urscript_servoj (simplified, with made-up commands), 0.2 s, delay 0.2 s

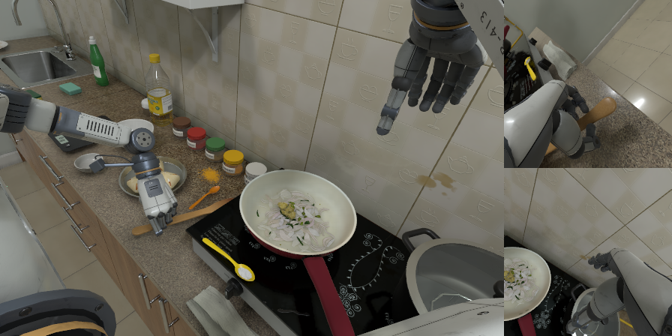R joints 106 37 -70 90 -107 96 -131, 513 -137 473, 0 0 -100, 100 0 0, 96, tips 15 -12 123, 21 106 124, 4 106 125, -13 107 122, -28 104 102. L joints 42 64 -75 82 115 -64 -106, 328 263 42, 0 0 -100, 27 96 0, 11, tips 18 -27 107, 18 -62 108, 6 -44 66, -10 -41 59, -21 -40 54. Torso joints 720. Camera 97 -234 648, 60 51 -61, 69 -72 7
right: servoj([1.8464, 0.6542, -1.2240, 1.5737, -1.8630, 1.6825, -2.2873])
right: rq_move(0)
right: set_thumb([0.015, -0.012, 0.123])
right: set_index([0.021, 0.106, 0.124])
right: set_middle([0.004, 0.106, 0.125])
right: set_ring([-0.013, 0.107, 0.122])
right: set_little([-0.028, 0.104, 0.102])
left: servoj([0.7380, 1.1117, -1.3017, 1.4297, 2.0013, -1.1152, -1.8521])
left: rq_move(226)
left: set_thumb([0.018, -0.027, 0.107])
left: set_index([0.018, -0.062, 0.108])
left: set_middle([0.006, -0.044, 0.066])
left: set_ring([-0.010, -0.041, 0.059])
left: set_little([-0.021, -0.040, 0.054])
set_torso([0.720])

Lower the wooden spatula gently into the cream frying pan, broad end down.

left: servoj([0.8412, 1.2525, -1.2214, 1.6280, 2.0152, -1.2470, -1.6955])
left: rq_move(255)
left: set_thumb([0.017, -0.031, 0.104])
left: set_index([0.019, -0.054, 0.105])
left: set_middle([0.006, -0.044, 0.064])
left: set_ring([-0.010, -0.042, 0.056])
left: set_little([-0.021, -0.041, 0.052])
